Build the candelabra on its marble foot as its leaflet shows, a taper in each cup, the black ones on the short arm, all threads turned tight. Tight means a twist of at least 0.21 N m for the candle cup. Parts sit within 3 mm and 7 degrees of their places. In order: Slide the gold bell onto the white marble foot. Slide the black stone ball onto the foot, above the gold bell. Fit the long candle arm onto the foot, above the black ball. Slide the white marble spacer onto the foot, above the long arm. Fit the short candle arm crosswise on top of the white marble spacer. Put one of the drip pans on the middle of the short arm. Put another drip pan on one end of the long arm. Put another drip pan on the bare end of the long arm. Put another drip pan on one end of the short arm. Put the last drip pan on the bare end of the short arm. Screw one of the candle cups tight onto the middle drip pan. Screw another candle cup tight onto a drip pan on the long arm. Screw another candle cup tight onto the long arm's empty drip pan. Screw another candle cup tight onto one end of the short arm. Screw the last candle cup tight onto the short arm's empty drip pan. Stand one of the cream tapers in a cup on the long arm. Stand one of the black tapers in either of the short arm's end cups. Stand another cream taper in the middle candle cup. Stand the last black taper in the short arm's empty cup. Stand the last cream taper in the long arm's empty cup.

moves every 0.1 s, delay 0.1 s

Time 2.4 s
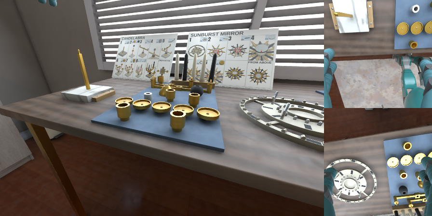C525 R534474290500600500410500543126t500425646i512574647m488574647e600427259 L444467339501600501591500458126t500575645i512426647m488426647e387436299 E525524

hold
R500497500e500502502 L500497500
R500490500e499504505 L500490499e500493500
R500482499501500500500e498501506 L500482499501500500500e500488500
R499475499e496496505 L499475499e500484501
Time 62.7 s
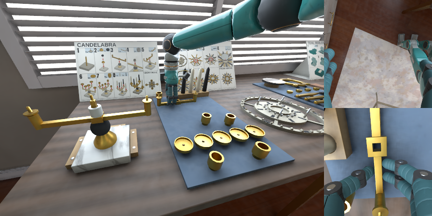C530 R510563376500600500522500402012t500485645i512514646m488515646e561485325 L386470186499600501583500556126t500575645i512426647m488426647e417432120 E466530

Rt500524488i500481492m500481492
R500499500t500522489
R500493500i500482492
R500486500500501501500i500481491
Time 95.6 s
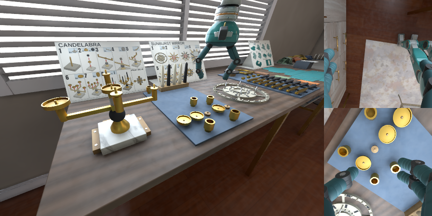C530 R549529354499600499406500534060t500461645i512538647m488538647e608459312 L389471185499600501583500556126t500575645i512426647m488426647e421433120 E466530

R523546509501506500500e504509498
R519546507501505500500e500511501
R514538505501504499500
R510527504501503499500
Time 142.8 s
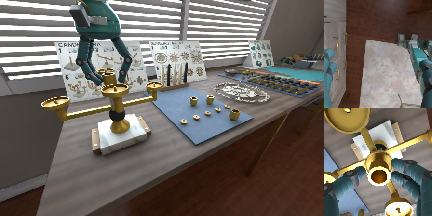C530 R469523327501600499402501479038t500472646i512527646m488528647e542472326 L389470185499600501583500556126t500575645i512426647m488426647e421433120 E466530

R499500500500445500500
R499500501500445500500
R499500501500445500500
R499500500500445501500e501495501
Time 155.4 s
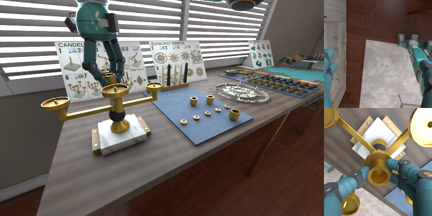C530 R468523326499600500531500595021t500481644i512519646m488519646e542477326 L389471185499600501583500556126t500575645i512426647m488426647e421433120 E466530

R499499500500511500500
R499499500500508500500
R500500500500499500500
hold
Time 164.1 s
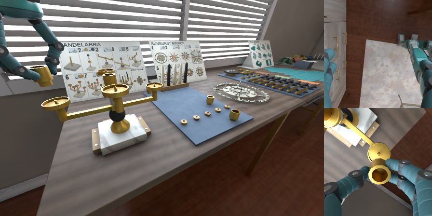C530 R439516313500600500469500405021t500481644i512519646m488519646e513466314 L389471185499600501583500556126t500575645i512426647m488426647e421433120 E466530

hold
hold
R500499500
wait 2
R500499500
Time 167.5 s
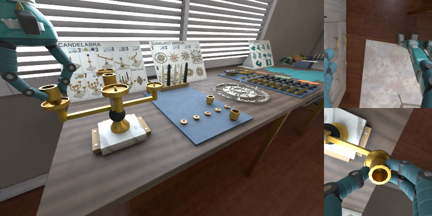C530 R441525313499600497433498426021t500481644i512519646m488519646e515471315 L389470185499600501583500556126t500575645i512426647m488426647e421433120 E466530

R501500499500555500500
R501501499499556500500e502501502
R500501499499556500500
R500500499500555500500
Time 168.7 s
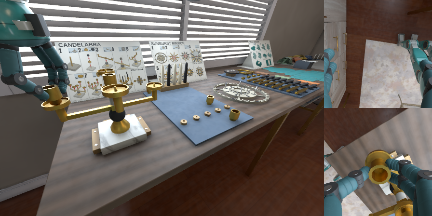C530 R441525312499600503508497600021t500481644i512519646m488519646e515475315 L389470185499600501583500556126t500575645i512426647m488426647e421433120 E466530

R499501500500555500500
R500500501500555500500
R500500501500553500500
R500501501500540500500
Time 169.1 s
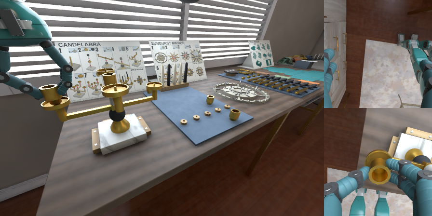C530 R440525312501600503578497562021t500481644i512519646m488519646e513476313 L389470185499600501583500556126t500575645i512426647m488426647e421432120 E466530

R500501500500524500500
R500500500500511500500
hold
hold
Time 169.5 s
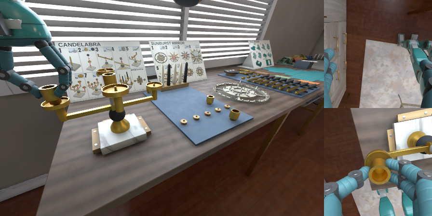C530 R440525312502600502594497535021t500481644i512519646m488519646e512477313 L389470185499600501583500556126t500575645i512426647m488426647e421432120 E466530

R500501500500497500500t500521491i500481493m500482493
R500501500500494500500t500507497i500493498m500493498
R500501500500490500500t500499500i500501500m500501500
R500500500500486501500t500498500i500502500m500502500
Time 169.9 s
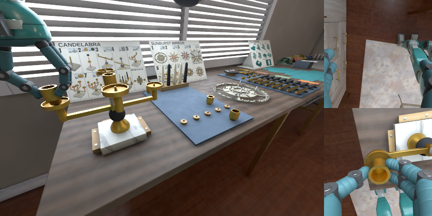C530 R440525312502600502591497540022t500480644i512519646m488519646e512477313 L389470185499600501583500556126t500575645i512426647m488426647e421432120 E466530

R500500500500477501500t500498500i500503500m500503500e503496503
R501501500500468500500t500497500i500504500m500504500
R501500500500457500500t500494500i500505500m500506500
R501500499499449500500t500494501
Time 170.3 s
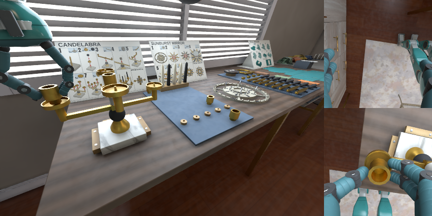C530 R440525312501600503569497573030t500476644i512523646m488523646e514476313 L389470185499600501583500556126t500575645i512426647m488426647e421432120 E466530

R501500499499446500500t500497501
R501500500499446500500t500499501e503494503
R501500500500445500500
R501500501500445500500
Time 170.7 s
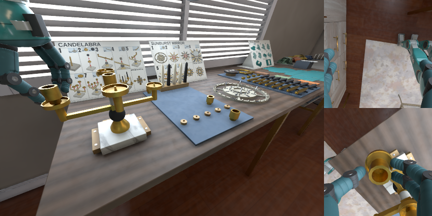C530 R441525312499600501495499600038t500472645i512527646m488527646e515475315 L389470185499600501583500556126t500575645i512426647m488426647e421432120 E466530

R500500501500445500500
R500500501500445500500
R500500500500445499500
R501500500500445499500e499494500
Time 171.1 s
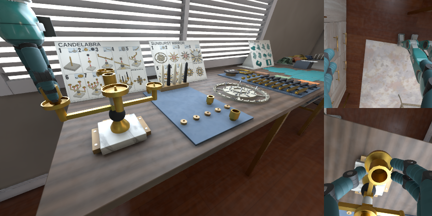C530 R441525312498600500423499564038t500472646i512527646m488527646e516474315 L389470185499600501583500556126t500575645i512426647m488426647e421432120 E466530

R500500500500445499500
R500500501500445500500
R500501501500445499500
R500500501500445499500
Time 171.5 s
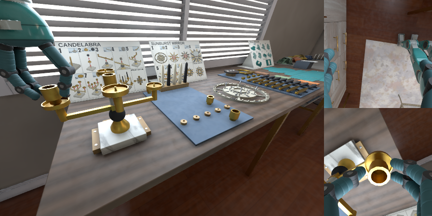C530 R441526312499600500401499487038t500472646i512527646m488527646e515472315 L389470185499600501583500556126t500575645i512426647m488426647e421433120 E466530

R500500501500444500500e499495500
R500500501500444500500
R499499501501445500500
R499500500500445500500
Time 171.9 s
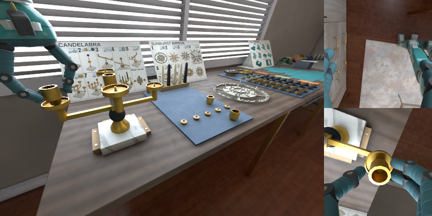C530 R441525312500600500443500418038t500472646i512527646m488527646e515471315 L389470185499600501583500556126t500575645i512426647m488426647e421433120 E466530

R499500500500445500500
R499500500500445500500e500496500
R499500499500445500500
R499500500500445500500
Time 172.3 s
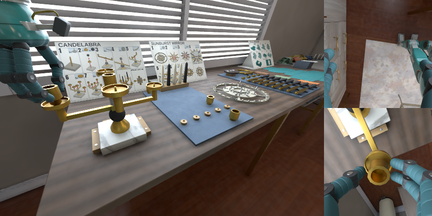C530 R441525312500600500522500403038t500472646i512527646m488527646e515470315 L389470185499600501583500556126t500575645i512426647m488426647e421433120 E466530

R500501500500445500500
R500500499500446500500
R500500499500450500500e500496501
R499500499500456500500
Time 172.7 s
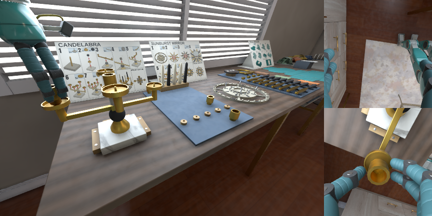C530 R440526312500600500586500449038t500472646i512527646m488527646e515470315 L389470185499600501583500556126t500575645i512426647m488426647e421433120 E466530

R500500500500469500500
R500499500500482501500
R500500500500492501500
R500500500500497500500
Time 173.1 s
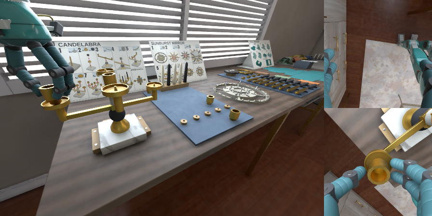C530 R440525312500600500599500487038t500472646i512527646m488527646e515469315 L389470185499600501583500556126t500575645i512426647m488426647e421432120 E466530

hold
hold
R500500500500503500500t500504500i500496500m500496500
R500500500500507500500t500512500i500488500m500489500
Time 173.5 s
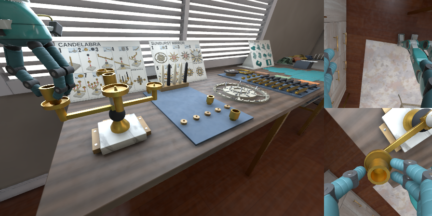C530 R440525312500600500599500488037t500472646i512527646m488527646e515469315 L389470185499600501583500556126t500575645i512426647m488426647e421432120 E466530

R500500500500510500500t500512500m500489500
R500500500500514500500t500505500i500490500m500489500
R500500500500523500500t500506497i500496498m500498499
R500501500500532500500t500519491i500487494m500489495
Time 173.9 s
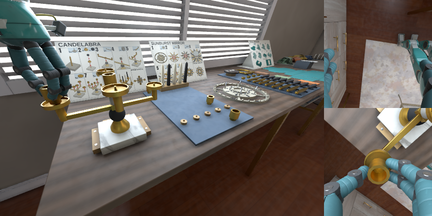C530 R440525312500600500595500470024t500478647i512519648m488519647e515469315 L389470185499600501583500556126t500575645i512426647m488426647e421432120 E466530

R500501500500542500500t500530484i500480490m500482491e500499499
R500500500500550500500t500531484i500477490m500478491
R500499501500554500500i500476490m500478491
R500500500500555500500
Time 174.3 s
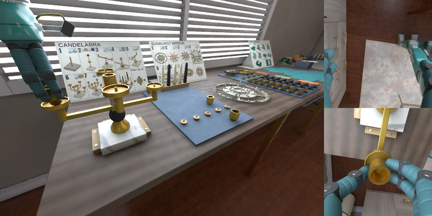C530 R441526312500600500556500417021t500481645i512519646m488519646e515469315 L389471185499600501583500556126t500575645i512426647m488426647e421433120 E466530

R500500500500556500500
R500500499500556500500e500500501
R500500499500555500500
R500499499500555500500
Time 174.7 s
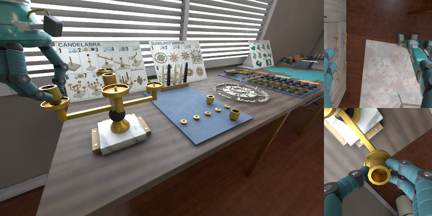C530 R441526312501600500477500403021t500481645i512519646m488519646e514470315 L389470185499600501583500556126t500575645i512426647m488426647e421433120 E466530

R500499499500555500500
R500500499500555500500e500500499
R499499499500556500500
R499499499500555500500
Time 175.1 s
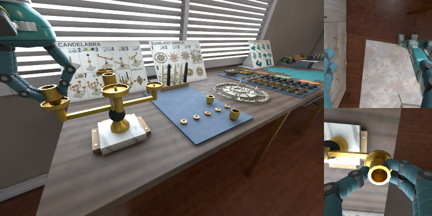C530 R441526312501600500413501451021t500481645i512519646m488519646e515471315 L389470185499600501583500556126t500575645i512426647m488426647e421432120 E466530

R499500498500554500500
R499499498500555500500
R499499498500555500500e500500500
R498499499500555500500
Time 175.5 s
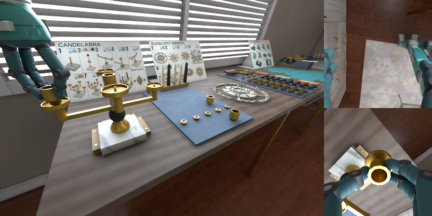C530 R441526312500600500405501531021t500481645i512519646m488519646e515473315 L389470185499600501583500556126t500575645i512426647m488426647e421433120 E466530

R498499499500555500500
R498500498500555500500
R499499499500556500500
R499499499500556500500e500501500
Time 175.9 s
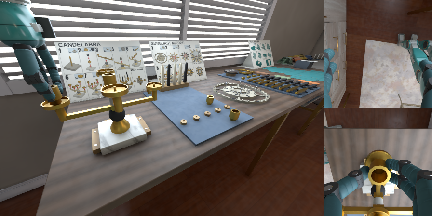C530 R441526312500600500458500591021t500481645i512519646m488519646e514474314 L389470185499600501583500556126t500575645i512426647m488426647e421433120 E466530

R499499499500555500500
R499499500500555501500
R499500500500555501500
R499500500500555500500
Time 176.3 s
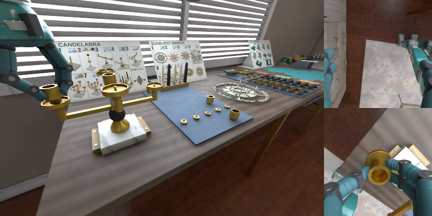C530 R441526312499600500539500592021t500481645i512519646m488519646e515475314 L389470185499600501583500556126t500575645i512426647m488426647e421432120 E466530

R499500500500554500500e498501498
R499500500500549500500
R500499500499531500500
R500500499499511500500
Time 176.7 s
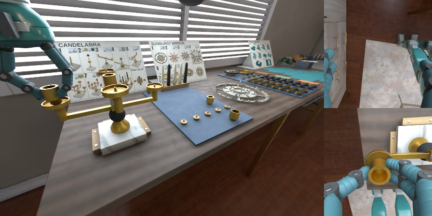C530 R440526312500600500591500542021t500481645i512519646m488519646e514477314 L389471185499600501583500556126t500575645i512426647m488426647e421433120 E466530

hold
hold
R500500500500497500500t500523490i500481493m500483494
R500500500500494500500t500508497i500493498m500494498
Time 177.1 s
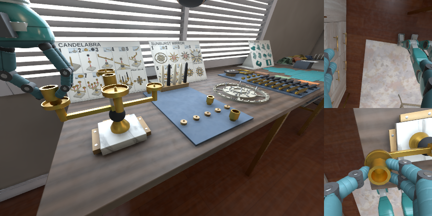C530 R440526312500600500592500538021t500481645i512519646m488519646e514477313 L389471185499600501583500556126t500575645i512426647m488426647e421433120 E466530

R500500500500490500500t500499500i500501500m500501500
R500500500500486500500t500498500i500502500m500502500
R500500500500478500500t500497500i500503500m500503500
R501500500500468500500t500496500i500503500m500504500
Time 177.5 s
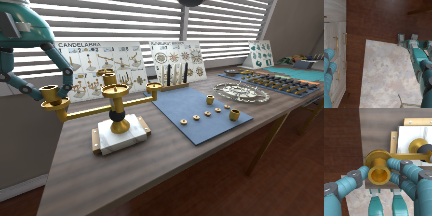C530 R440526312500600500584500554026t500478645i512522647m488521646e514477313 L389471185499600501583500556126t500575645i512426647m488426647e421433120 E466530

R501500500500457500500t500495500i500505500m500506500
R501500500500449500500i500504500m500504500e502494503
R501500500500446500500t500497500
R501499500500445501500
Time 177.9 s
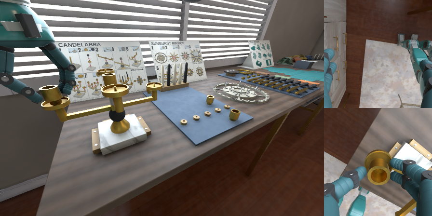C530 R441526312500600500532500595036t500473645i512526647m488526646e514475314 L389471185499600501583500556126t500575645i512426647m488426647e421433120 E466530

R500499500500445501500
R501500501500445500500
R501500501500445499500e500494500
R500500501500445500500
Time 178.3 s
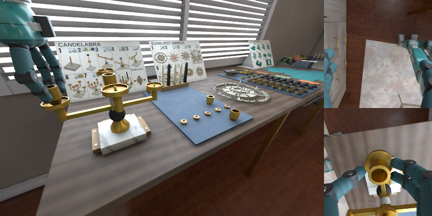C530 R441526312500600500452500588037t500472645i512527647m488526646e515474315 L389470185499600501583500556126t500575645i512426647m488426647e421432120 E466530

R500500500500445500500
R501501500500445500500
R500500501500445500500
R500500501500445500500e500494501
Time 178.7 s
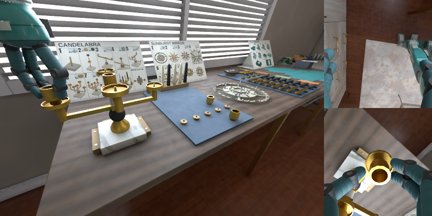C530 R441526312500600500403500524037t500472645i512527647m488526646e515473315 L389470185499600501583500556126t500575645i512426647m488426647e421433120 E466530

R500500500500445500500
R500499501500445500500
R499499501500445500500
R499500501500445500500
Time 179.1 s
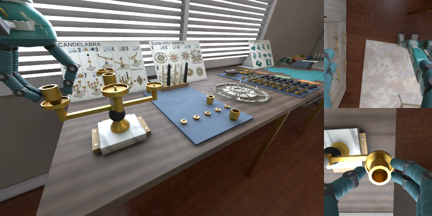C530 R441525313500600500417500445037t500472645i512527647m488526646e515471315 L389470185499600501583500556126t500575645i512426647m488426647e421432120 E466530

R499501500500445500500
R499500500500445500500e500495500
R499500500500445500500
R500500500500445500500
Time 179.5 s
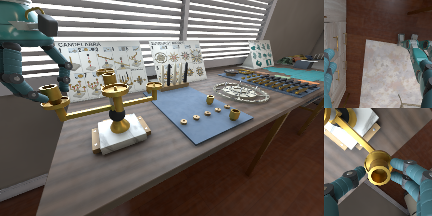C530 R441525313500600500484500401037t500472645i512527647m488526646e515470315 L389470185499600501583500556126t500575645i512426647m488426647e421432120 E466530

R500500500500445500500
R500500500500445500500
R499500500500445500500e500496500
R499500499500445500500
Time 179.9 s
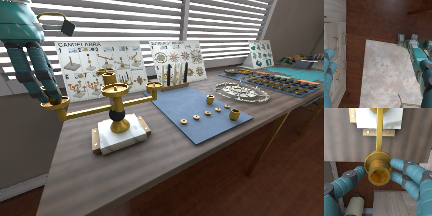C530 R441526313500600500561500421037t500472645i512527647m488526646e515470315 L389470185499600501583500556126t500575645i512426647m488426647e421432120 E466530

R500499500500446501500
R500500499500450501500
R500500500500469500500
hold
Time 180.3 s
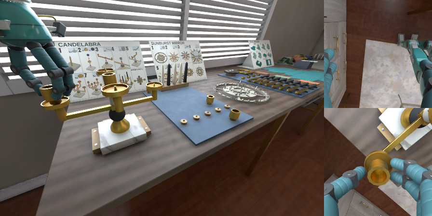C530 R440525312500600500599500484037t500472645i512527647m488526646e515469315 L389470185499600501583500556126t500575645i512426647m488426647e421432120 E466530

hold
R500500499500500500500
Rt500503500i500496500m500497500
R500500500500503500500t500511500i500488500m500489500
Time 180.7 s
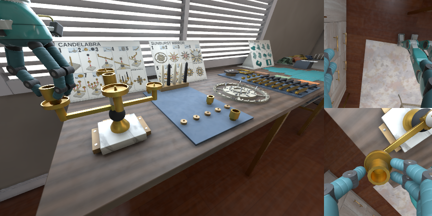C530 R440525312500600500599500488037t500472645i512527647m488526646e515469315 L389470185499600501583500556126t500575645i512426647m488426647e421432120 E466530

R500500500500506500500t500511500i500488500m500489500
R500500500500510500500i500493500m500493500
R500501500500514500500t500507497i500496498m500496498
R500501500500523500500t500519491i500487494m500487494e500498500
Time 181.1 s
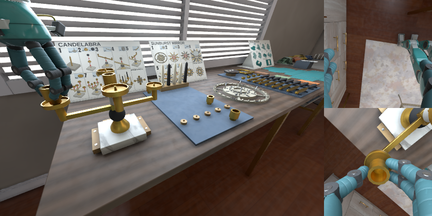C530 R440525312500600500597500477025t500478646i512520648m488520647e515469315 L389470185499600501583500556126t500575645i512426647m488426647e421432120 E466530

R500501501500532500500t500529484i500478489m500478490
R501500501500542500500
R501500500500550500500t500529485i500476490m500476490
R501500500500554500500
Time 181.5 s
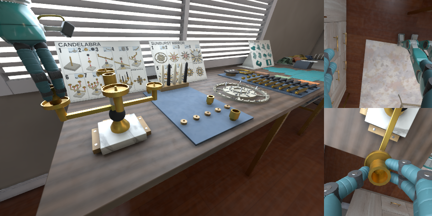C530 R441526312500600500572500430022t500480644i512519646m488520646e515469315 L389470185499600501583500556126t500575645i512426647m488426647e421432120 E466530

R501500499500556500500e500499500
R501500499500556500500
R501499500500555500500
R500500499500555500500
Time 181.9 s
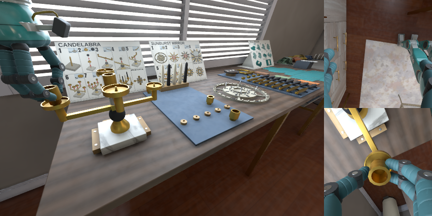C530 R441526312500600500497500400022t500481644i512519646m488520646e515470315 L389470185499600501583500556126t500575645i512426647m488426647e421433120 E466530

R500500499500555500500
R500499499500555500500e499500499
R499499499500555500500
R499499498500555500500
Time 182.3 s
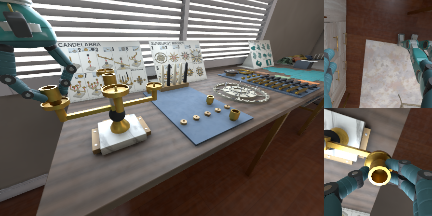C530 R441526312500600500425500434022t500480644i512519646m488520646e515471315 L389470185499600501583500556126t500575645i512426647m488426647e421433120 E466530

R499500498500556500500
R499499498500556500500e499500500
R498499498499555500500
R498499499499555500500
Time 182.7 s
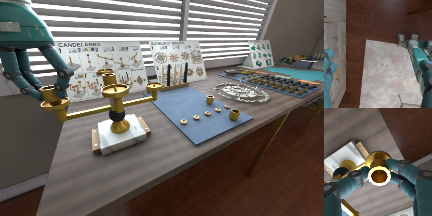C530 R441526312500600500401500511022t500480644i512519646m488520646e515472315 L389471185499600501583500556126t500575645i512426647m488426647e421433120 E466530

R498499499500555500500
R498500498500555500500
R498499499500555500500e499500499
R498499499500555500500
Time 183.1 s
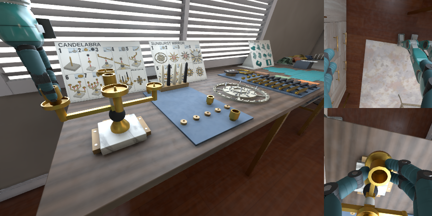C530 R441526312500600500441500581022t500480644i512519646m488520646e515474314 L389470185499600501583500556126t500575645i512426647m488426647e421433120 E466530

R498499500500555500500
R499500500499555500500
R499499500500555500500
R499500500500555500500e500501500
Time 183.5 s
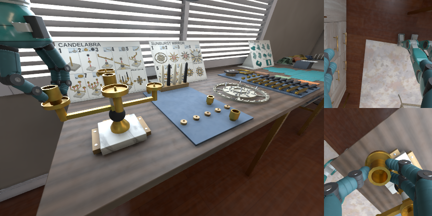C530 R440526312500600500519500598022t500480644i512519646m488520646e514475314 L389470185499600501583500556126t500575645i512426647m488426647e421433120 E466530

R499500500500555501500
R500499500500554500500
R500500500500550500500
R500500500500531500500
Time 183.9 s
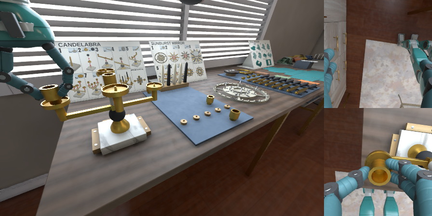C530 R440526312500600500584500554022t500481644i512519646m488520646e514476314 L389470185499600501583500556126t500575645i512426647m488426647e421432120 E466530

R500500500
hold
hold
R500499500500497500500t500515494i500488496m500487496
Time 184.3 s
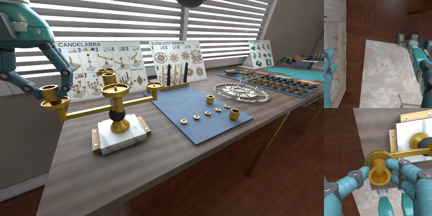C530 R440526312500600500593500538022t500480644i512519646m488520646e514477314 L389470185499600501583500556126t500575645i512426647m488426647e421433120 E466530

R500499500500494500500t500501500i500499500m500499500
R500500500500490500500t500499500i500501500m500501500
R500500500500486501500t500498500i500502500m500503500
R500500500500478501500t500497500i500503500m500504500
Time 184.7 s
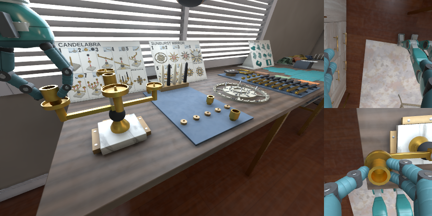C530 R440526312500600500588500548026t500478645i512521647m488521646e514477314 L389470185499600501583500556126t500575645i512426647m488426647e421433120 E466530

R501500499500468500500t500495500i500505500m500505500e501495502
R501500499500457499500t500495500i500505500
R501500500500449500500
R501500500500446500500
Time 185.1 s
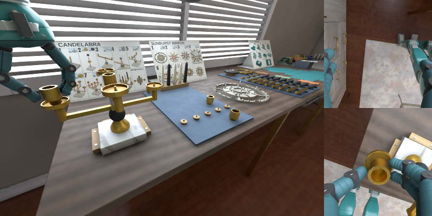C530 R440526312500600500551500586035t500473645i512526647m488526646e514475314 L389470185499600501583500556126t500575645i512426647m488426647e421432120 E466530

R501500500500445500500
R501500500500445500500e501494501
R501500500500445500500
R501499501500445500500
